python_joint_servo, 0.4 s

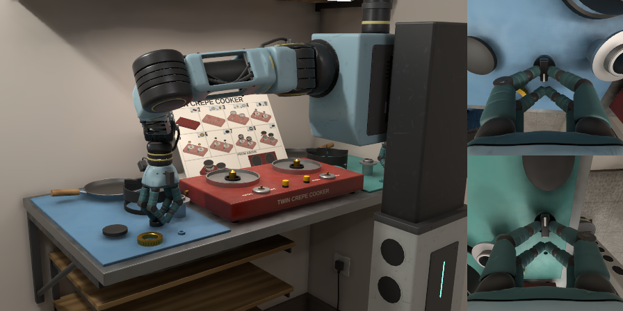R joints 49 105 -84 121 -99 56 20, 287 -454 40, 0 0 -100, -100 3 0, 7, tips 19 -11 130, 19 12 130, -19 6 129, -19 -6 128. L joints 83 88 -110 118 -104 66 -53, 352 384 39, 0 1 -100, 7 -100 -1, 6, tips 19 9 130, 19 -13 130, -19 -5 128, -19 5 128. Torso joints 713. Base. Camera -664 938 464, 77 -59 -23, -60 -80 1
right.servo_j([0.863, 1.837, -1.464, 2.106, -1.726, 0.980, 0.355])
right.gripper.move(0.007)
right.move_thumb(0.019, -0.011, 0.130)
right.move_index(0.019, 0.012, 0.130)
right.move_middle(-0.019, 0.006, 0.129)
right.move_ring(-0.019, -0.006, 0.128)
left.servo_j([1.453, 1.544, -1.929, 2.065, -1.823, 1.158, -0.925])
left.gripper.move(0.006)
left.move_thumb(0.019, 0.009, 0.130)
left.move_index(0.019, -0.013, 0.130)
left.move_middle(-0.019, -0.005, 0.128)
left.move_ring(-0.019, 0.005, 0.128)
torso.move(0.713)
base.move(0.000, 0.000, 0.000)

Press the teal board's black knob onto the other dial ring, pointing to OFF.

right.servo_j([0.939, 1.886, -1.281, 2.247, -1.622, 1.204, 0.428])
right.gripper.move(0.000)
right.move_thumb(0.019, 0.001, 0.126)
right.move_index(0.019, -0.006, 0.122)
right.move_middle(-0.019, -0.007, 0.123)
right.move_ring(-0.019, 0.006, 0.122)
left.servo_j([1.516, 1.548, -1.828, 2.231, -1.775, 1.333, -0.510])
left.gripper.move(0.000)
left.move_thumb(0.019, -0.009, 0.121)
left.move_index(0.019, 0.015, 0.114)
left.move_middle(-0.019, 0.016, 0.115)
left.move_ring(-0.019, -0.017, 0.115)
base.move(0.000, 0.000, -0.001)
